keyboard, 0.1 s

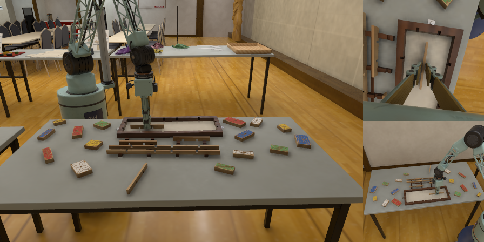R -177 551 1205, 0 100 0, -2 0 100, 16. Base. Camera 585, 0 41 91, 100 0 0

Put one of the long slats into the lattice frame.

> r4
